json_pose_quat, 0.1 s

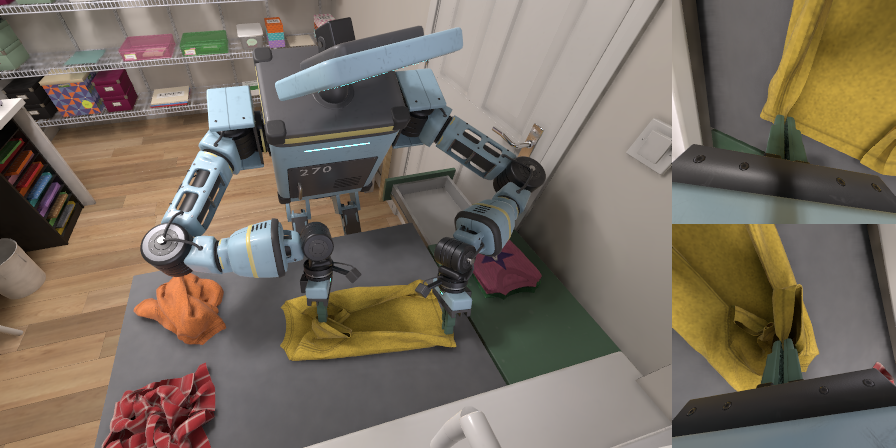R 474 -110 834, 39 -4 -92, 87 -30 38, 3. L 558 198 791, 44 -6 -89, -89 9 -45, 3. Base. Camera 836 -163 1553, -67 16 -73, 23 97 0
{"right": {"position": [0.474, -0.110, 0.834], "rotation": [0.132, 0.793, 0.576, 0.148], "gripper": 0.003}, "left": {"position": [0.558, 0.198, 0.791], "rotation": [0.148, -0.651, 0.724, -0.175], "gripper": 0.003}, "base": [0.000, 0.000, 0.000]}

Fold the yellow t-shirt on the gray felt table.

{"right": {"position": [0.454, -0.108, 0.821], "rotation": [0.141, 0.810, 0.543, 0.171], "gripper": 0.005}, "left": {"position": [0.551, 0.198, 0.788], "rotation": [0.167, -0.646, 0.718, -0.196], "gripper": 0.005}}
